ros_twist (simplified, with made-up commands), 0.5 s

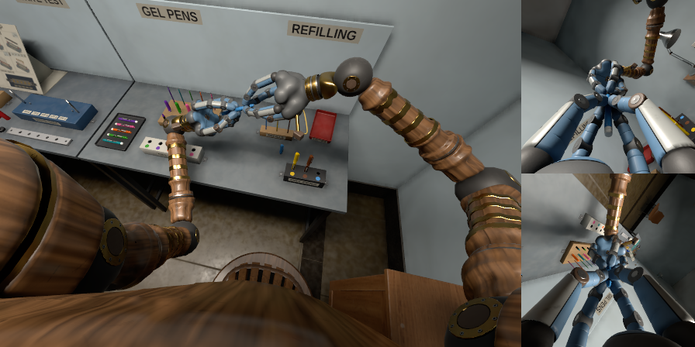R 559 148 322, 1 87 -49, 18 48 86, 5, tips 0 -11 179, 13 0 178, -1 13 179, -12 -1 179. L 559 203 293, -1 -88 48, -98 -7 -16, 7, tips 0 13 179, 13 1 179, 0 -13 179, -13 0 179. Camera 100 15 772, 47 10 -88, 22 -98 0

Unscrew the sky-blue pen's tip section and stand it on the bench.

right_twist: {linear: {x: 0.000, y: 0.000, z: 0.000}, angular: {x: -0.01, y: -1.54, z: 0.85}}
right_gripper: {position: 0.000}
right_thumb: {thumb_x: 0.000, thumb_y: 0.000, thumb_z: 0.000}
right_index: {index_x: 0.000, index_y: 0.000, index_z: 0.000}
right_middle: {middle_x: 0.002, middle_y: 0.000, middle_z: 0.000}
right_ring: {ring_x: 0.000, ring_y: 0.003, ring_z: 0.000}
left_twist: {linear: {x: 0.001, y: 0.000, z: -0.001}, angular: {x: 0.02, y: 1.55, z: -0.87}}
left_gripper: {position: 0.000}
left_thumb: {thumb_x: 0.000, thumb_y: 0.000, thumb_z: 0.000}
left_index: {index_x: 0.000, index_y: 0.000, index_z: 0.000}
left_middle: {middle_x: 0.000, middle_y: 0.000, middle_z: 0.000}
left_ring: {ring_x: 0.000, ring_y: 0.000, ring_z: 0.000}
